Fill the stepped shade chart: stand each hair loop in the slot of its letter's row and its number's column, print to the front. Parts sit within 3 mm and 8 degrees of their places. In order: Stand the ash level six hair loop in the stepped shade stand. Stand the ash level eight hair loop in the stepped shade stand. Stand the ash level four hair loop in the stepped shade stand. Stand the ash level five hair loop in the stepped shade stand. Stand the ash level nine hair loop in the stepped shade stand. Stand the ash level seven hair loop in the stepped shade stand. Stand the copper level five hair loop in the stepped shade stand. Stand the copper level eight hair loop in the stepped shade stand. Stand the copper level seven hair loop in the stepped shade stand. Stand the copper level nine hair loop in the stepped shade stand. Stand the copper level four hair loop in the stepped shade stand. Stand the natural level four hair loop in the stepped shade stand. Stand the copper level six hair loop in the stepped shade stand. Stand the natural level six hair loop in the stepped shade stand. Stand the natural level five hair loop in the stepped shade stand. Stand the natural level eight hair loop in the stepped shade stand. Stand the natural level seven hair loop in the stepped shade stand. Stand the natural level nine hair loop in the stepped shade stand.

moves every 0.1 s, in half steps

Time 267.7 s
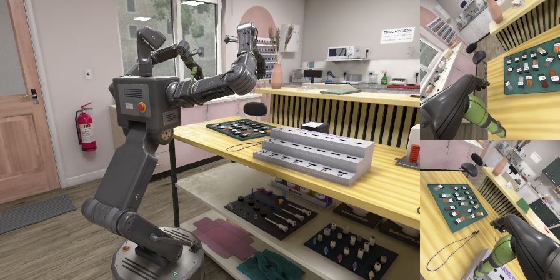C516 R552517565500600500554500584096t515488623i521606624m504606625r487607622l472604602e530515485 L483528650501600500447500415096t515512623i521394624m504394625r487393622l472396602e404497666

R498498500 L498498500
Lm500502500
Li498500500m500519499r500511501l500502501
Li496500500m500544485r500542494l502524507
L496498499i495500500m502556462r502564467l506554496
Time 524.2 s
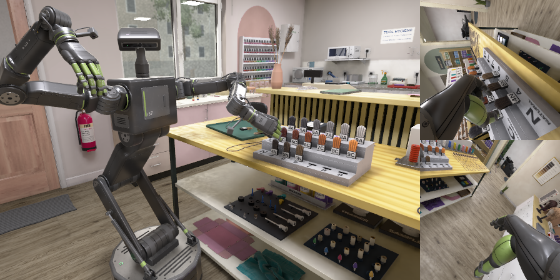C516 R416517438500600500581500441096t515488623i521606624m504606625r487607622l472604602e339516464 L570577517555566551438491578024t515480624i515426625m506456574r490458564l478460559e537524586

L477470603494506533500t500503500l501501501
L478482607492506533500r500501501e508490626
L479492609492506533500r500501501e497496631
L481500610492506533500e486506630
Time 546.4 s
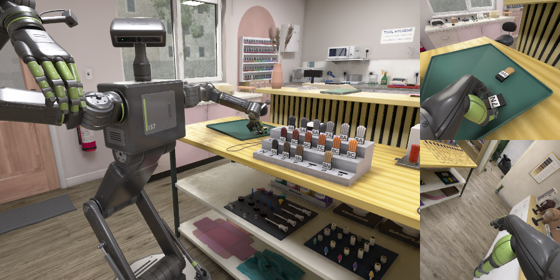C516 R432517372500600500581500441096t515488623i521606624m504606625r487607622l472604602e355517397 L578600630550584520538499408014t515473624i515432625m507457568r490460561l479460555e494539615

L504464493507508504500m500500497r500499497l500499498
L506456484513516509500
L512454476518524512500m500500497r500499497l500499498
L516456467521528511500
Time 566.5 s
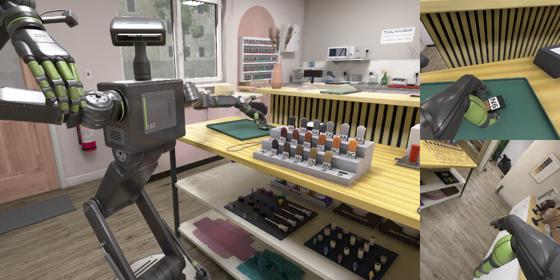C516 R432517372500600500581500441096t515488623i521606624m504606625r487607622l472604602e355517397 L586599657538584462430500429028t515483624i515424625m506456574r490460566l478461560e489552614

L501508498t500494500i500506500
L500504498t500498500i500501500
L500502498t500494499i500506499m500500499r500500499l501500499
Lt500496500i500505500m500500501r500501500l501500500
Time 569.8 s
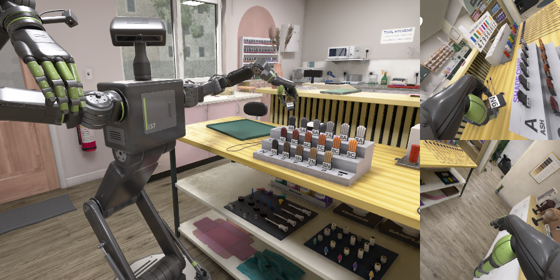C516 R432517372500600500581500441096t515488623i521606624m504606625r487607622l472604602e355517397 L597547552524597504406523523015t515473624i515432625m507455562r490457556l478459551e513531609

L517488390519520493500
L518494392520520491500
L520500394520520491500
L520508394522518490500
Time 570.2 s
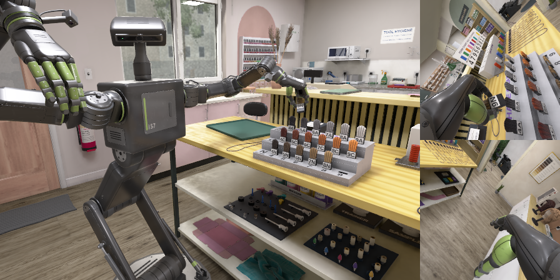C516 R432517371500600500580500441096t515488623i521606624m504606625r487607622l472604602e355517397 L601545532531594513411524539015t515473624i515432625m507455562r490457556l478459551e532532595

L522514393522516490500
L522522395522516488500e563508418
L523528399522516488500e553506418
L524530401522514488500e547508411
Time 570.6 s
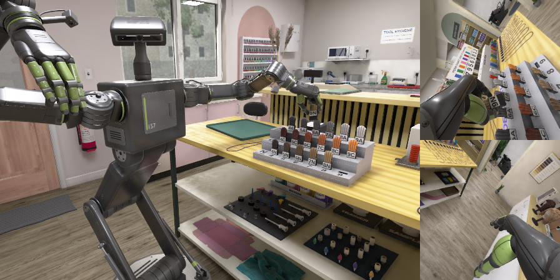C516 R432517371500600500580500441096t515488623i521606624m504606625r487607622l472604602e355517397 L607550506541588526419521555015t515473624i515432625m507455562r490457556l478459551e546534577

L524536401524514488500t500489497i502512497e542512407
L524540403524514488500e535510404
L524542403524512488500
L523542405526510487500
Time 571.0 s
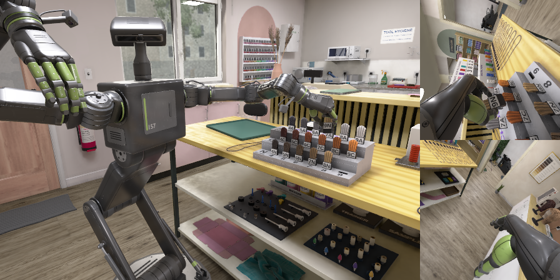C516 R432517371500600500580500441096t515488623i521606624m504606625r487607622l472604602e355517397 L613557487549579536426517565015t515473624i515432625m507455562r490457556l478459551e554537556

L522548408526508489500
L521558412526506489500
L517566421528506489500
L510576450526504489500
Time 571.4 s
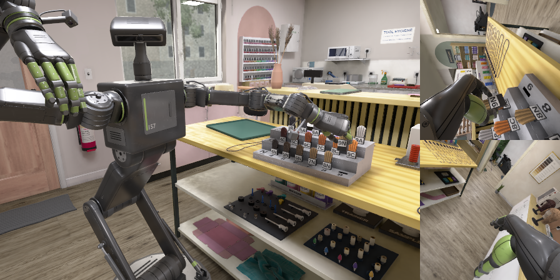C516 R432518371500600500580500441096t515488623i521606624m504606625r487607622l472604602e355517397 L618569467557566548431508572015t515473624i515432625m507455562r490457556l478459551e556541533

L503582479522502490500
L504570499515502494500e493526479
L506550507507502496500e496518491
L504524509e499510496
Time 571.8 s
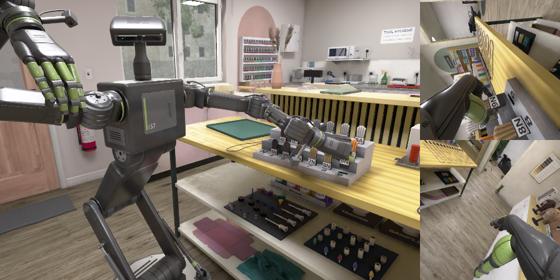C516 R432517371500600500581500441096t515488623i521606624m504606625r487607622l472604602e355517397 L620585462562554557432501574015t515473624i515432625m507455562r490457556l478459551e554547526

L501508504500500500500
hold
L499498502
hold
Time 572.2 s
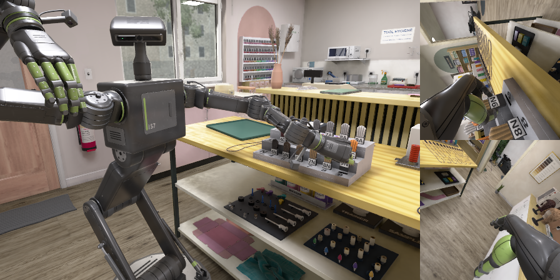C516 R432518371500600500580500441096t515488623i521606624m504606625r487607622l472604602e355517397 L620587462562554557432501574015t515473624i515432625m507455562r490457556l478459551e554548526

L500502506500500500500
L498506507
L498508507500500498500
L498510507
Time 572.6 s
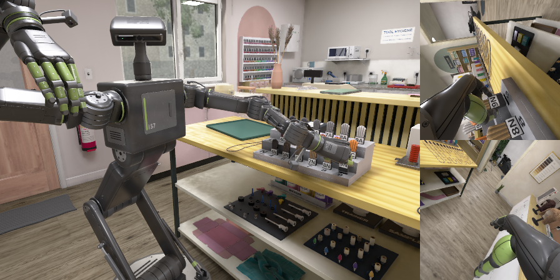C516 R432517371500600500580500441096t515488623i521606624m504606625r487607622l472604602e355517397 L619588463562554557432501574015t515473624i515432625m507455562r490457556l478459551e554548527

L499510504
L499508502
L499508502
L500510502
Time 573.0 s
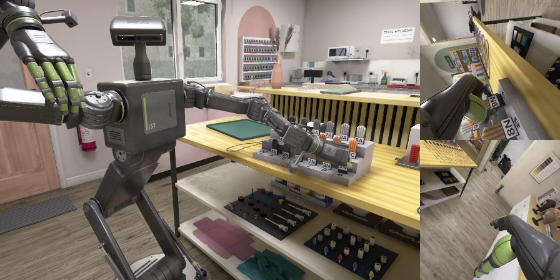C516 R432518371500600500580500441096t515488623i521606624m504606625r487607622l472604602e355517397 L619590463563553557432501574015t514473624i515432625m507455562r490457556l478459551e554550527

L500512502
L499510502
L499506504
hold
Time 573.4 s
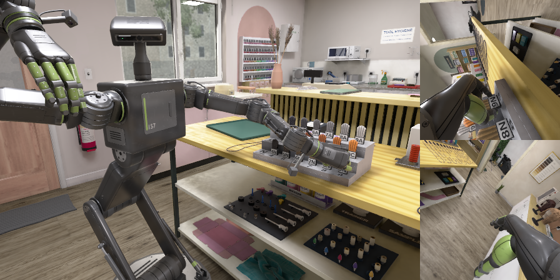C516 R432518371500600500581500441096t515488623i521606624m504606625r487607622l472604602e355517397 L619593463563554557432501574015t515473624i515432625m507455562r490457556l478459551e554551526

hold
L499498502
hold
hold
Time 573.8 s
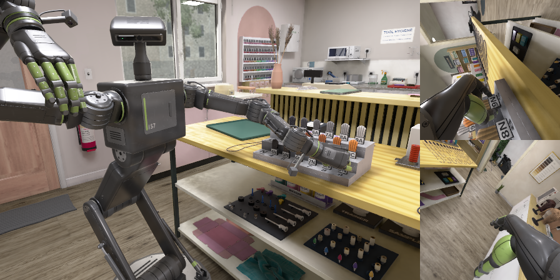C516 R432518371500600500581500441096t515488623i521606624m504606625r487607622l472604602e355517397 L619593463563553557432501574015t515473624i515432625m507455562r490457556l478459551e554551526

hold
L499498504
L498498507
hold
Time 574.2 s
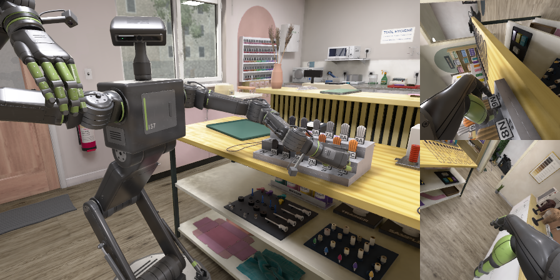C516 R432518371500600500580500441096t515488623i521606624m504606625r487607622l472604602e355517397 L619593463563553557432501574015t515473624i515432625m507455562r490457556l478459551e554551527

hold
Lt501490498i502512497
Lt501495499i501506499
Lt500501500i500499500
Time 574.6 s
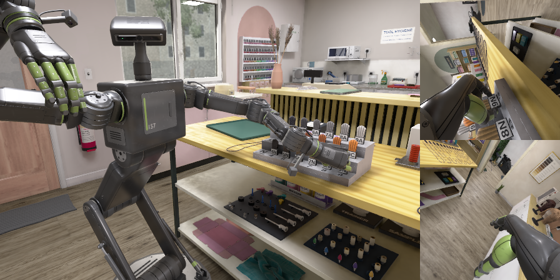C516 R432518371500600500580500441096t515488623i521606624m504606625r487607622l472604602e355517397 L619593463563553557432501574015t516473624i515431625m507455562r490457556l478459551e554551527

Lt500502500i500498500
Lt499505500i500496500
hold
hold
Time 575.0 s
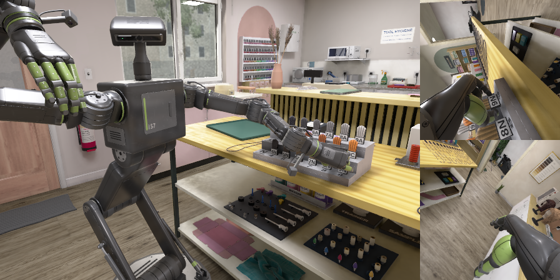C516 R432517371500600500580500441096t515488623i521606624m504606625r487607622l472604602e355517397 L619593464563553557432501574021t515477624i515427625m507455562r490457556l478459551e554551527

Lm500500501
Lt500501500m500501505r500501502l500501504
L495494497t500501500m500502507r500502506l500501503
L487486491m500502508r500502504l500502506
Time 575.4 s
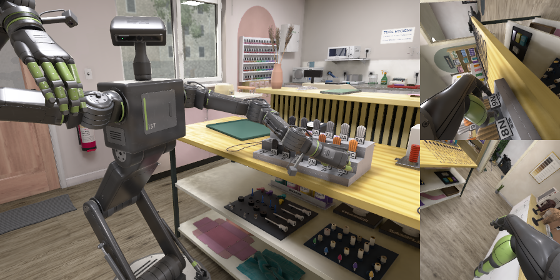C516 R432517371500600500580500441096t515488623i521606624m504606625r487607622l472604602e355517397 L618592463562553557432501573022t515479624i515427625m507457568r490459559l478460554e554551527

L480470485t500501500m500500506r500502506
L475454482m500499504r500501505l501501504
L479436483m500499503
L485418489t500502500i500499500l501500502e506460490
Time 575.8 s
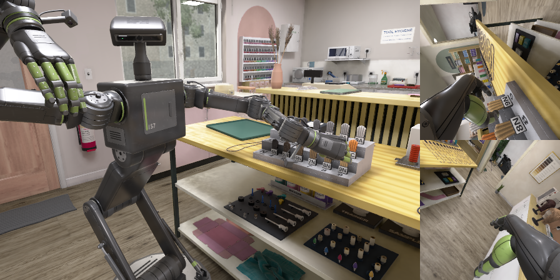C516 R432518371500600500581500441096t515488623i521606624m504606625r487607622l472604602e355517397 L614581459563554557432501574023t515479624i515427625m507457573r490460565l479461559e554548525

L491410496t500508500i500493500r500500502e506454499
L494408500r500500501e505454495
L498422500
L498442500
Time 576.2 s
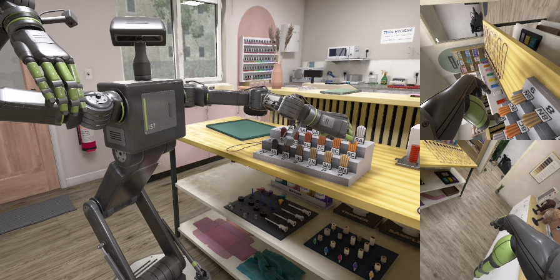C516 R432518371500600500580500441096t515488623i521606624m504606625r487607622l472604602e355517397 L613565458563554557432501574033t515486624i515420625m507456574r490460566l479461560e555538524

L499466502
L500486502
L501496504
hold
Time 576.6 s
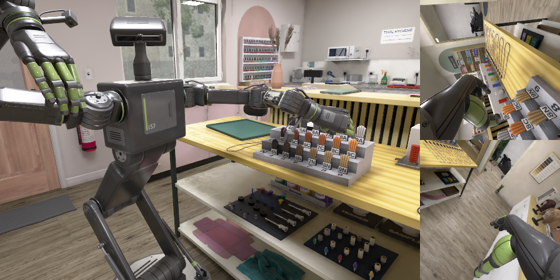C516 R432518371500600500580500441096t515488623i521606624m504606625r487607622l472604602e355517397 L613560458562554557432501574034t515487624i515420625m507456574r490460566l479461560e555536524

hold
hold
hold
hold
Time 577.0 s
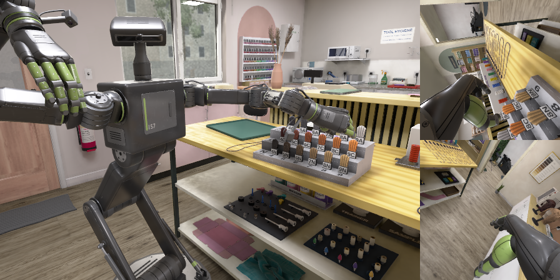C516 R432518371500600500581500441096t515488623i521606624m504606625r487607622l472604602e355517397 L613560458563554557432501574034t515487624i515420625m507456574r490460566l479461560e555536524

hold
hold
hold
hold
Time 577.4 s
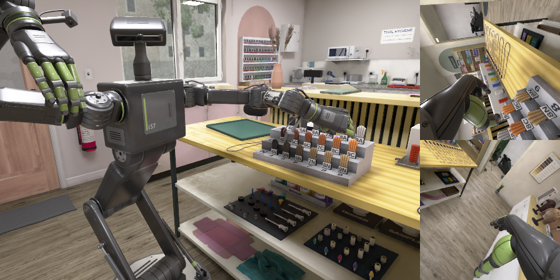C516 R432518371500600500581500441096t515488623i521606624m504606625r487607622l472604602e355517397 L613560458562554557432501574034t515487624i515420625m507456574r490460566l479461560e555536524

done
